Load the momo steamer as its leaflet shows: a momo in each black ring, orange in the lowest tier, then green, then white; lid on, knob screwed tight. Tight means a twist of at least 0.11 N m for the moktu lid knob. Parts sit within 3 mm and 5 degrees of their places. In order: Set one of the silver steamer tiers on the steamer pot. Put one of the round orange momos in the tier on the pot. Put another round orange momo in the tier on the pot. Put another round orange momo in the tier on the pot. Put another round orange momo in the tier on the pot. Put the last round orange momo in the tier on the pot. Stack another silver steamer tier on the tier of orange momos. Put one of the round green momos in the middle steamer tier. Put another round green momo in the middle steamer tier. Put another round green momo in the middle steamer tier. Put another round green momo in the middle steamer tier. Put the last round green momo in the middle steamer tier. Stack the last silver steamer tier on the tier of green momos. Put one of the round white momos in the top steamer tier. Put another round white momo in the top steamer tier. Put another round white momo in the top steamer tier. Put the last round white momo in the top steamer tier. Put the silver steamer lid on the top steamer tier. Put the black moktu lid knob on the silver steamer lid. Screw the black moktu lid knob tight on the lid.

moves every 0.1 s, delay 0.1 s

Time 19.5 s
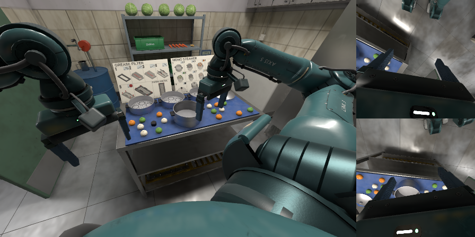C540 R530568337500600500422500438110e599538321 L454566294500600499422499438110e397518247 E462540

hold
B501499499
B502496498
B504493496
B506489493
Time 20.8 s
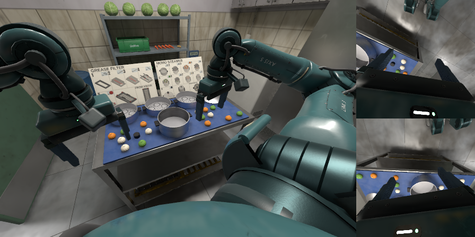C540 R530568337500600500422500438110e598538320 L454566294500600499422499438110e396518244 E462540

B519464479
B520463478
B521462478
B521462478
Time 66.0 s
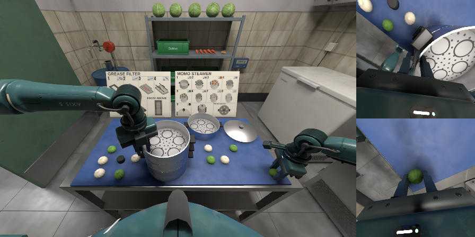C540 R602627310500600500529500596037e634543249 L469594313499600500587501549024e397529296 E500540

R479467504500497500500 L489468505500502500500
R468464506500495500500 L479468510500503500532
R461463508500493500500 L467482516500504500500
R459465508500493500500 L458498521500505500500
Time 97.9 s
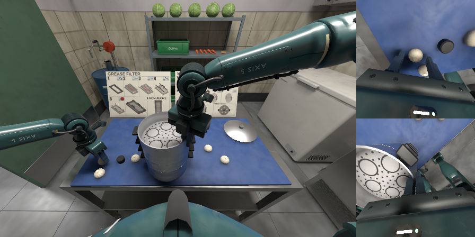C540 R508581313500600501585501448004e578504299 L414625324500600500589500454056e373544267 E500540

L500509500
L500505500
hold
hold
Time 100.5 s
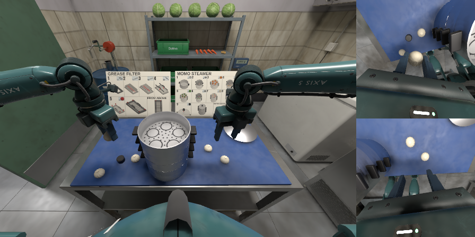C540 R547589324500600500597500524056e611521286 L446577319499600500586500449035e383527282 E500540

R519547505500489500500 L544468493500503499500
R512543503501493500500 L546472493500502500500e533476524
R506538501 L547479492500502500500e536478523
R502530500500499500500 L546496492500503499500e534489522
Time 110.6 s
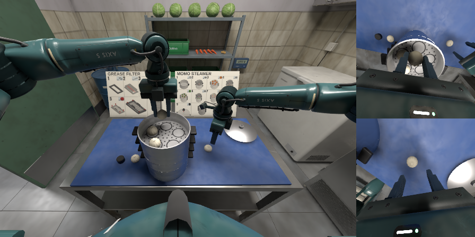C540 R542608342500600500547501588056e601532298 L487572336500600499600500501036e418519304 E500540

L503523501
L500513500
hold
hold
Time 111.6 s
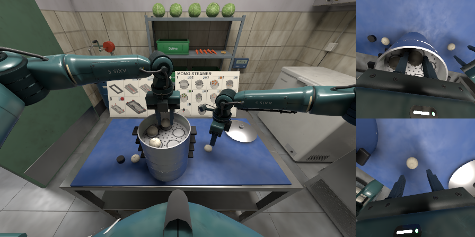C540 R542610342500600500547500588056e600534299 L488582337500600500600500502036e420524306 E500540

L500507500500500500516
hold
hold
hold
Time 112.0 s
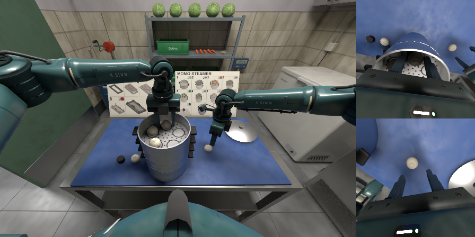C540 R542610342500600500547500588056e601533299 L488584337500600500600500502051e420525306 E500540

hold
hold
R494505500 L500488500500499499500
R489511499 L498475500500497499500
R490516499 L491464498499490498500
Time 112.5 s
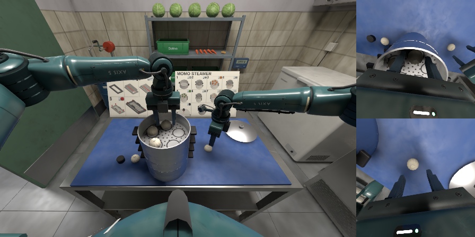C540 R541611342500600500547500588056e600534299 L488581337500600500600500503052e420525306 E500540

R493517500 L484459495499482496504
R496512500 L476463492498473494500
L470470490496466493500e465487478
R500501500 L468480490495463492500
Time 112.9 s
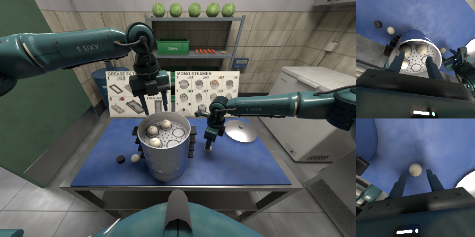C540 R538617342500600500547500588056e597537301 L480564335508600499593493536056e412518301 E500540

L468489490494463492500
L467500490493463493500
L468510490492464493500
L470524491491467493500
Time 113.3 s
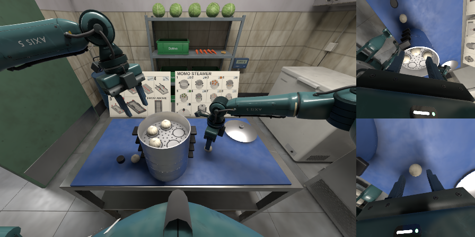C540 R538617342500600500547500588056e597537301 L465561330520598498557490581056e395518290 E500540

L473536492492470494500
L479544494493477496500
L485549496495484497500
L491552498496490498500e491517493
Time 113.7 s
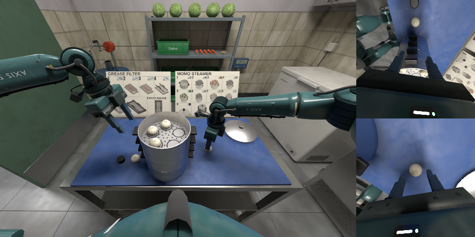C540 R538617342500600500547500588056e597537301 L455578327529596497519497598056e383527280 E500540

L494551498498494499500
L496551499499496500500
L498550499
L499545500500499500500
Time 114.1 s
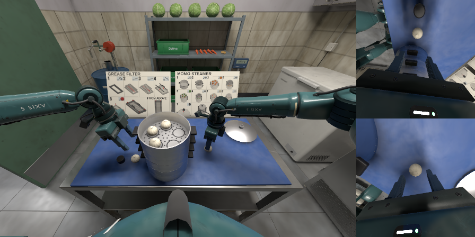C540 R538617342500600500547500588056e597537301 L452601326531595497510500600056e380535278 E500540

L499539500
L499530500
L500522500
L500511500
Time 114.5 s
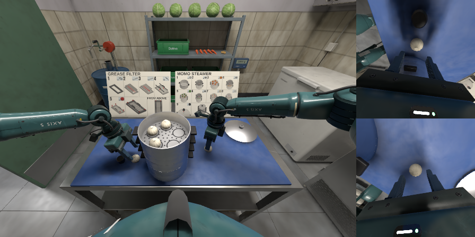C540 R538617342500600500547500588056e597537301 L452617326531595497509500600056e381541280 E500540

L500503500
hold
hold
R500508500
R500515500
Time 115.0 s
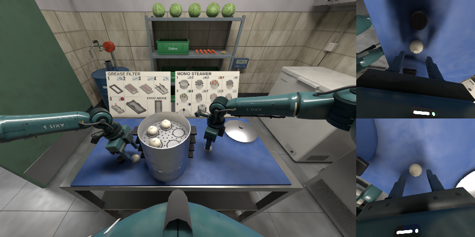C540 R538619342500600500547500588056e597538302 L452618326531595497509500600056e381543281 E500540

R500518500
R500517500500500500492
R500514499
R500509500
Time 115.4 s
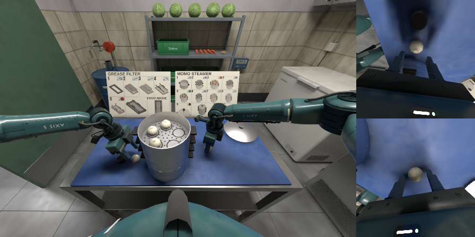C540 R538625342500600499547501588052e596541302 L452618326531595497509500600056e381543281 E500540

R500505500
hold
hold
R500499500501500500486
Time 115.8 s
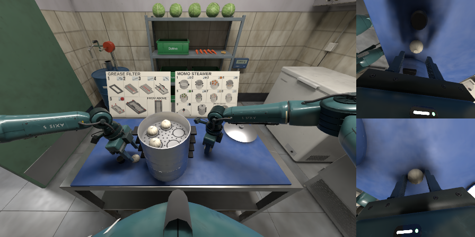C540 R538627342500600500547501588048e595543302 L452618326531595497509500600056e381543281 E500540

hold
R500500500500500500500
hold
hold
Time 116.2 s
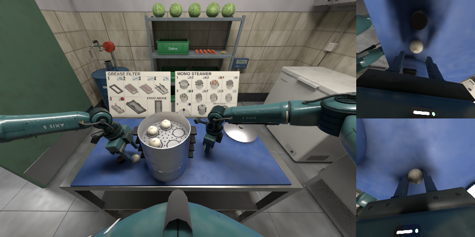C540 R538627342500600500547500588037e595543302 L452618326531595497509500600056e381543281 E500540

R500500500500500500497
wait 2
R500488500
R499474500e503485498
R498462500500499500500e503477497
R498454500 Le500497502
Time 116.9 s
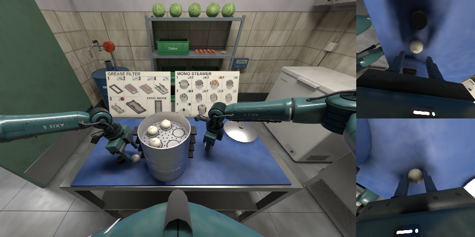C540 R538622342500600500547500588036e596539302 L452618326531595497509500600056e381543281 E500540

R495449499500497500500
R492450498500495500500
R488450497499492500500
R483451495499490500500
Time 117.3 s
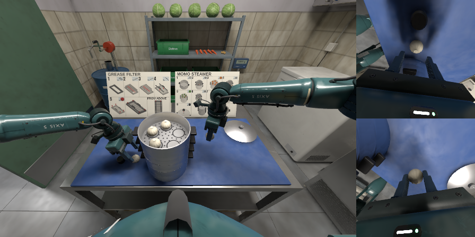C540 R536600341500600501543500590036e597529300 L452619326531595497509500600056e381542281 E500540

R479453493500487500500
R476456492500485500500
R472457491500482500500
R469461490500480500500
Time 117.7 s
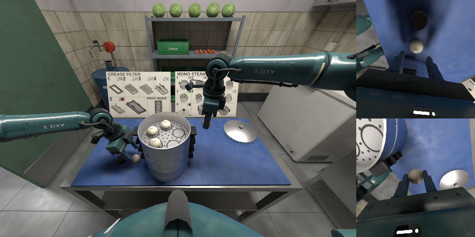C540 R527579338500600500524500597036e592520300 L452619326531595497509500600056e381542281 E500540

R464466489500478500500
R461473488500476500500
R462491487500475500500e469494507
R466510488500478500500e473503508
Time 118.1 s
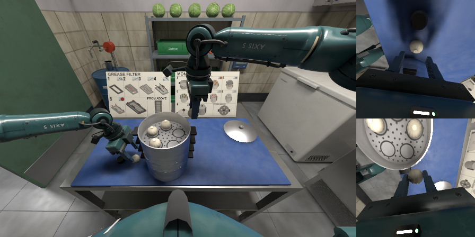C540 R511564332500600500490500600036e581514303 L452619326531595497509500600056e381542281 E500540

R478526492500486500500e483511508
R489534496500493500500e493514507
R497532499
R499524500
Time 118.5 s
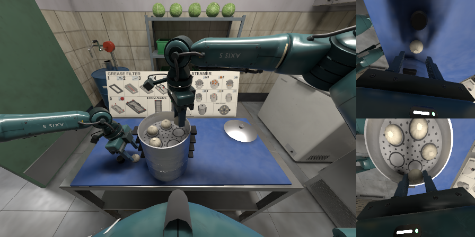C540 R501573329501600500467500594036e573516306 L452618326531595497509500600056e381542281 E500540

R500513500
hold
hold
hold
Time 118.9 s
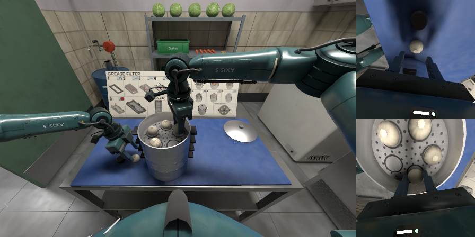C540 R501579329500600500467500594036e573520307 L452618326531595497509500600056e381542281 E500540

R500500500
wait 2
R500504499 L499508500
R500507499 L498516500
R501508499 L498519500
R500506499 L499518500500500500492
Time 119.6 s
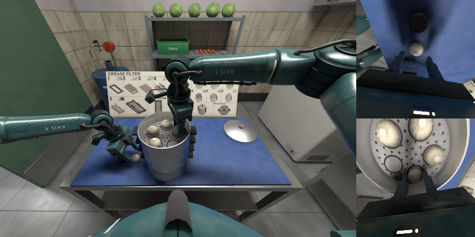C540 R501581329500600500467500594036e573520307 L452622326531595497509500600056e382543281 E500540

R500503500 L500514500
L499510500
L499505500
hold
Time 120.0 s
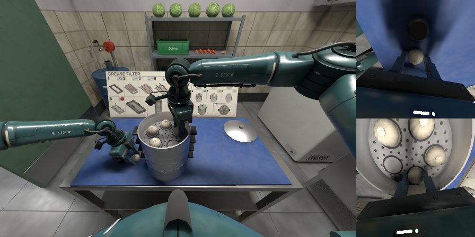C540 R501582328500600500467500594036e573521308 L451628326531595497510500600048e382546282 E500540

L500500500
R500501500500500501516 L500500500500500500486
hold
R500502500500500500500
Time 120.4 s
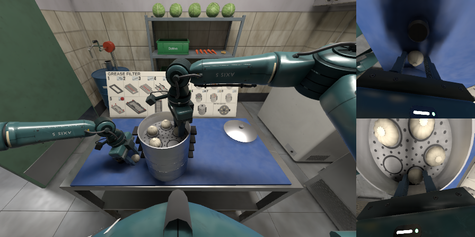C540 R501582328500600500467500594036e573521308 L451628326531595497510500600041e382546282 E500540

hold
hold
hold
L500500501500500500496
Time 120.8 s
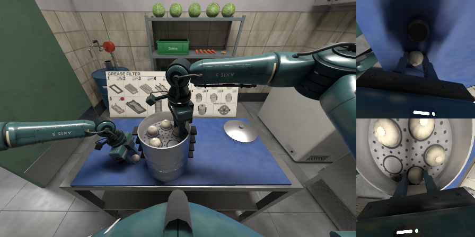C540 R501583328500600500467500594043e573521308 L451628326531595497510500600037e382546282 E500540

hold
L500500500
hold
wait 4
R500487501 L500487500
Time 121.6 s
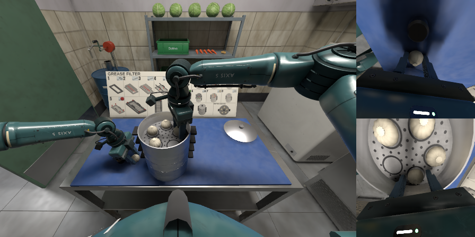C540 R501583328500600500467500594052e573521308 L451628326531595497510500600036e382546282 E500540

R502474502 L500472500
R512466506e501493498 L500458500e495481494
R523466511500499499500e514485491 L501450500
R535479517501498499500 L502447500
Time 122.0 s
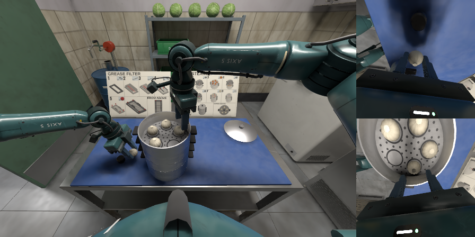C540 R506569331500600500467500594052e577516305 L451611326531595498509499600036e380539279 E500540

R543493522501498498500 L502446499
R547505524500498497500 L502445499
R547511524501498498494 L502445500499501500500
R546515523501497498500 L503446499499502500500
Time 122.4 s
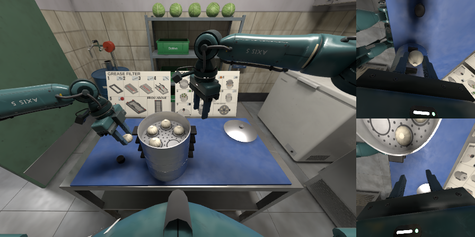C540 R523569340503600501464500593052e586517302 L452590326531595497510500600036e379533277 E500540

R545517523501497497500 L505446499500502500500e505479501
R545519523501498497500 L506446499500503500500e507477502
R545520522501498498500 L506446498500504500500
R544522522501498498500 L508446497500504500500
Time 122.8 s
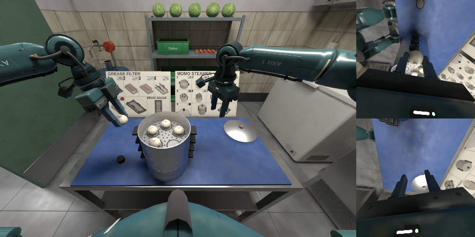C540 R543577350506600502460500592046e596522299 L454566325530595496514500599036e381524277 E500540

R543522522501498498500 L510446497500505501500
R543523521501498498500e510509496 L512448497500506501500
R543524521501498498500 L514448496500507501500
R542525521501498498500 L517449495500509501500
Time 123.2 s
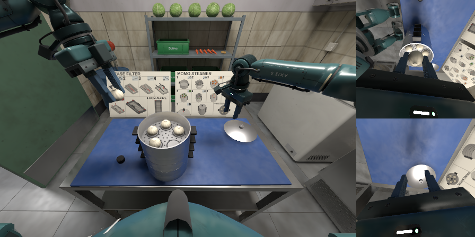C540 R563587360508600504457500590046e602528297 L458542324529596494522500598036e387515280 E500540

R542526521501498498500 L520450494500510500500
R541527521501498498500 L525453493500513500500
R539528519501498498500 L530457491500515500500
R532528516501498498500 L536466489500519501500
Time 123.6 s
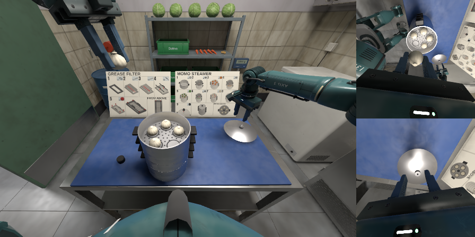C540 R581599370510599505455500589046e603534297 L468520321527596489539500592036e399504286 E500540

R526527513501499498500 L542477488500522500500
R516523509 L544500488499522499500
R506519504 L540524489499520499500e523504514
R501511502 L530540492499516499500
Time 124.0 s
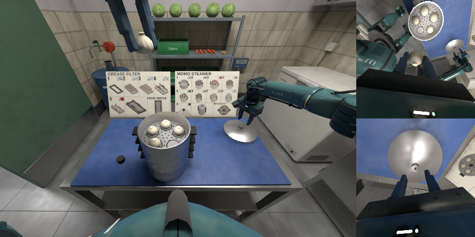C540 R591610375512599506453501589046e601541299 L486515316521596480567501575036e416497292 E500540

L520548494500511499500
L513552496500507499500
L509554498500505499500
L506554499500503499500
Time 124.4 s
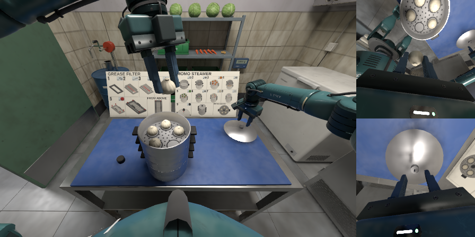C540 R591612375512599506453500589046e600543299 L495537313519595476578500563036e419505298 E500540

L504554499500502499500
L503554500
L502553500500501500500
L501549500
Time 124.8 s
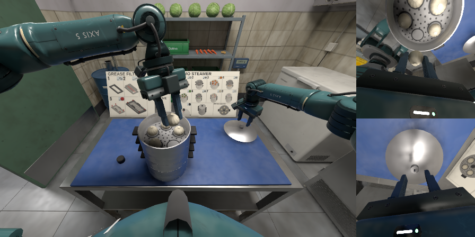C540 R591612375512599506454500589046e600543299 L497561313519595475580500561036e416516302 E500540

L500543501
L500534501
L500525500
L500514500
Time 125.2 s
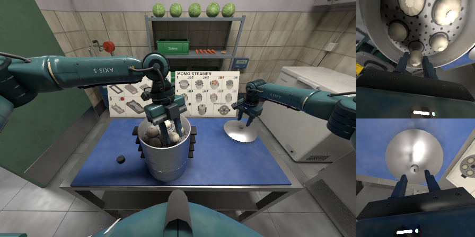C540 R591612375512599506454500589046e600543299 L497578313519595475580500560036e415524304 E500540

hold
hold
L500500500
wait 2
R500510500 L498503500
R500520500500500500492 L497507500
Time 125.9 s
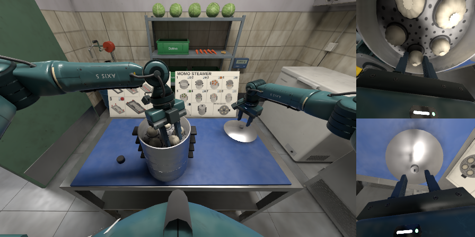C540 R591612375512599506454500589046e600543299 L497581313519595475580500560036e415526305 E500540

R500520499 L498508500
R499513500 L500507500
R500507500 L500504500
R500502500
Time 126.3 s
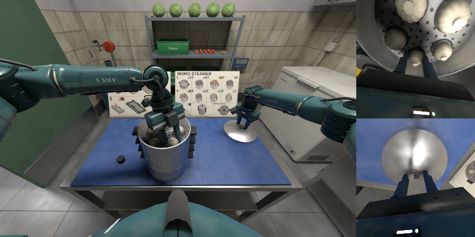C540 R591619375512599506454500589038e599546300 L496584313519595475580500560036e414528305 E500540

hold
R500500500501500500477 L500500500500500500516
hold
hold
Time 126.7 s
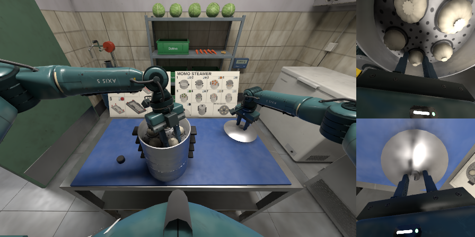C540 R591620375512599506454500589033e599547300 L496584313519595475580500560041e414528305 E500540

hold
hold
hold
R499487500 L500489500
R498473500 L498476500
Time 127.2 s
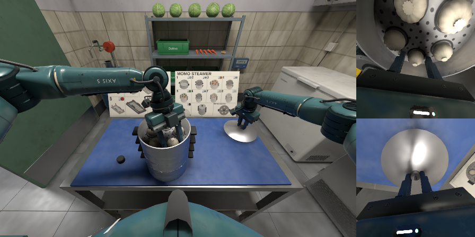C540 R591620375512599507454500589023e599547300 L496584313519595475580500560052e414528305 E500540

R495460498500500500500 L490466501501499501500
R490453495 L481463503502497503500
R482451492 L468469506503495504500e481480484
R475455489e502475496 L458479508503495505500
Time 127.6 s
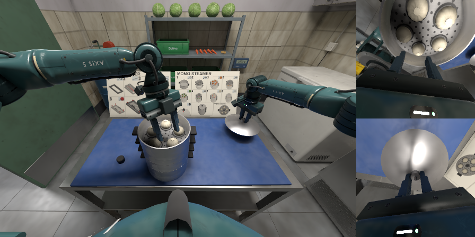C540 R589604374512599507453500588023e602539298 L492571314517596477578500562052e411521302 E500540

R469459486e500477497 L452490509504494506500
R465463483e499480497 L450498510504493506500
R462467482e496482499 L450505510505493505500
R460469482e493484501 L451511509505493505500
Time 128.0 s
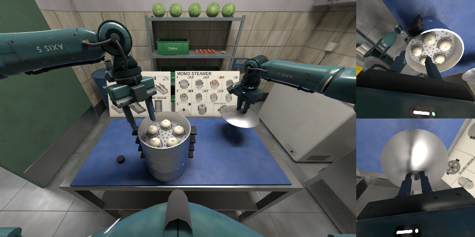C540 R573584366513599507453500588023e602527296 L469565318511598486571502570052e395518290 E500540

R459471481e491484502 L452517509505494506500
R458473480e488483503 L454522509505494505500
R457475480 L458528508504494504500
R456476479499500501500 L463533507504495504500
